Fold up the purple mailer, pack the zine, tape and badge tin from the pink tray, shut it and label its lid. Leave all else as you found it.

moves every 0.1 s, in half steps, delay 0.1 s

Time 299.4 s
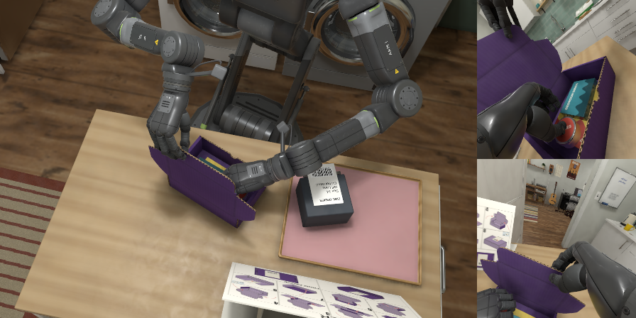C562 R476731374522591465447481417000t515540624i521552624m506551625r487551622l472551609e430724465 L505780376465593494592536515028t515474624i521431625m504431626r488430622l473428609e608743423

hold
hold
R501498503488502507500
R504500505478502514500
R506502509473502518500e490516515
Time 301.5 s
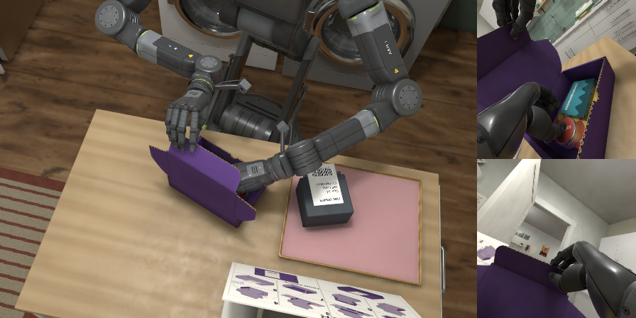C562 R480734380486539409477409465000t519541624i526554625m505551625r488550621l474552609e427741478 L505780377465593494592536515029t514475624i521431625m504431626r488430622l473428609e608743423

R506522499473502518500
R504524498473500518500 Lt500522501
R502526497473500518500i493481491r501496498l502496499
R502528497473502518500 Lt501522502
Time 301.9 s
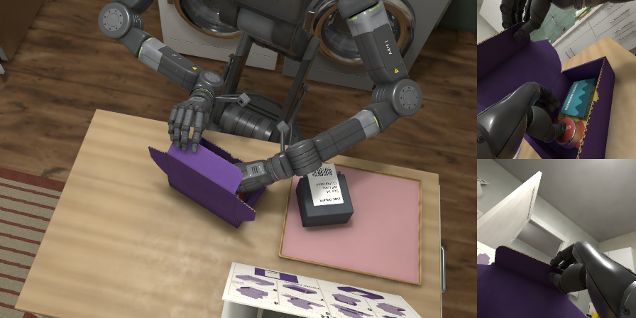C562 R480736381482519403489402483000t518541624i527554625m504551626r488550622l473552609e429743479 L505780377465593494592536515029t514475624i521431625m504431626r488430622l473428609e608743423

R502528497474502516500
R499522497483502510500t500529485i498480490m500489493l502495498
hold
hold
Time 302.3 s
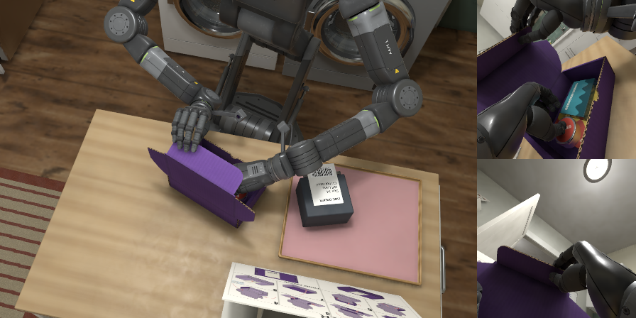C562 R481739382481500402501400500000t516542623i520555625m503552626r488551622l473553610e432745478 L505780377465593494592536515028t515474624i521431625m504431626r488430622l473428609e608743423

hold
R496512495503500495500t501522490i500486493m503490495r501496498l502497499
R497516498505500493500t500508497i500495498m501497499r500498499l501499500
R497518498507502493500t500499500i500501500m500501500r500501500l500501500
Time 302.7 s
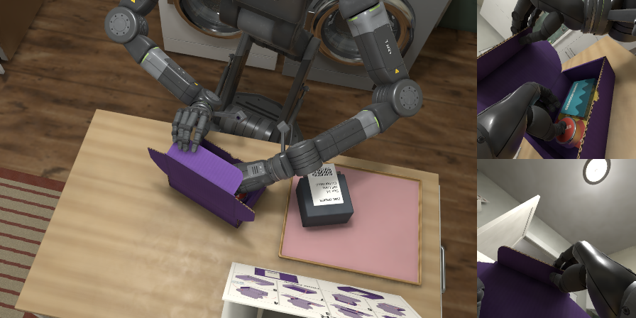C562 R481739382482500402501400500000t515542623i520554625m501552625r488551622l472552610e432745478 L505780377465593494592536515028t515474624i521431625m504431626r488430622l473428609e608743423

R498520496507502493500t500499500r500501500l500501500
R498520496507502493500t500499500i500502500m500501499r501501499l500502500 Lt501523500
R497520498507502493500t500498500i500502500m500501499r501501499l500502500
R498518499508500496500t500494500i500506500m500506499r500505500l500505500
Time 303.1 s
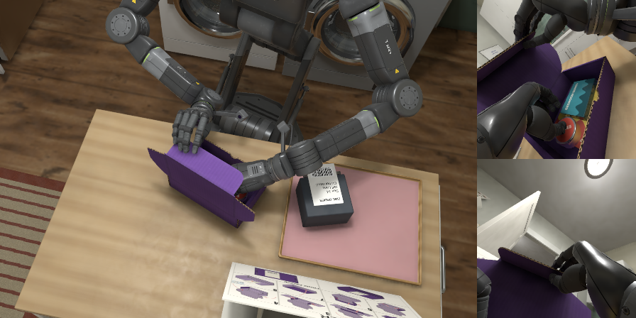C562 R482742382481504402497400496001t515540624i520557625m500556626r487555623l472555610e432746479 L505780377465593494592536515028t515474624i521431625m504431626r488430622l473428609e608743423

R498518499508500496500t500488501i500512500m500511499r500509499l501515499
R498518499508502496500t500487501i500513500m502512499r500514498l500518498e501502498
R498518499506502495500i501511500m503511498r501511498l502515498 Lt500522502
R497522498505500496500i501507499m505507498r501507498l501504499
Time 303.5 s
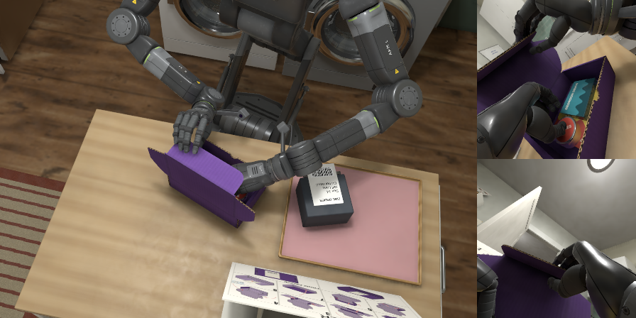C562 R482745382481509402495400492024t515529624i520569625m501569626r487568622l472570610e433747480 L505780376465593494592536515029t515475623i521431625m504431626r488430622l473428609e608743423

R495526497t500498500m504502498l500498500
R495530494505502496500i501499500m503498500r501499499
R494530491509502494500i500497500m501496500r500499500l499496501
R492530487509502494500i500496500m501494500r500498500l500496501
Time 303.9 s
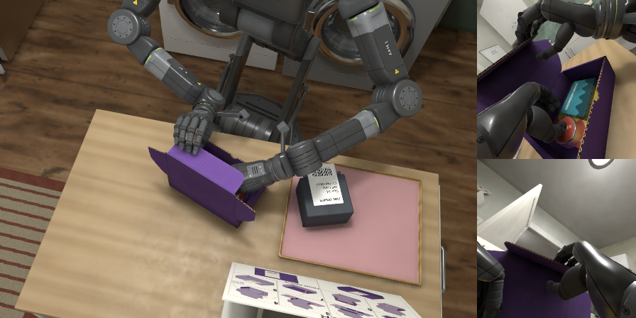C562 R482748383482511402494401490037t515525624i521576625m506577624r488577620l473575609e433748480 L505780376465593494592536515029t515475623i521431625m504431626r488430622l473428609e608743423

R490526486508500496500i500496500m500493500r499497500l500495501 Lt500522502
R491520489m500491500r500495500l500496500
Ri500497501m499490499r500494500
Rm499490498r500492500
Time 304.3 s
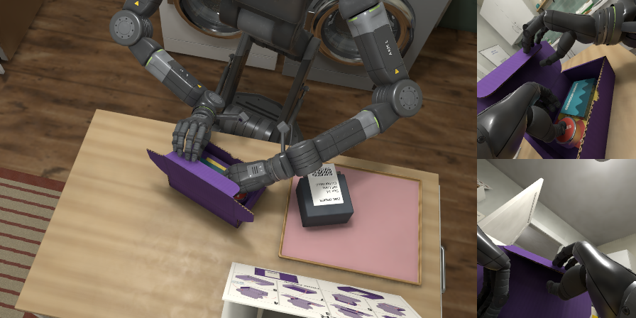C562 R481752381482515403491401487034t515525624i521572625m507575626r488577621l473571610e434749480 L505780376465593494592536515029t515475624i521431625m504431626r488430622l473428609e608743423

Rm498490498r500491500l500501500 Lt500522502
Rm498491498r500491500
Rr500492500l500502500
hold
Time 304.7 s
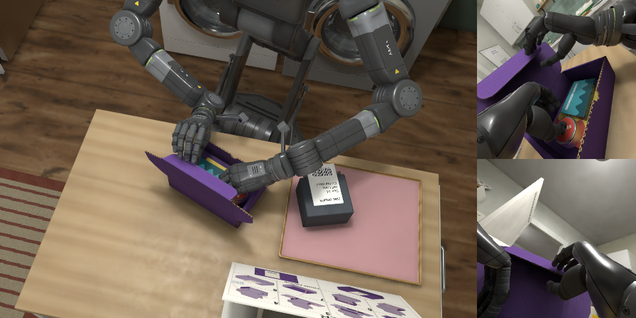C562 R481752381482515403491401487029t515525625i521570626m505568625r488571622l473571609e434749480 L505780376465593494592536515028t515474624i521431625m504431626r488430622l473428609e608743423

Rr500494499
Rm499499500r500495498 Lt500522501
Rt500499500m499500500r500496498 L504526505t500525500i500498500m500497499r500498500l500498500
R501500503509502494500t500494500i500506500m499507500r500500499l500506500 L504514505t500531499i500492500m500492500r500492500l500492500
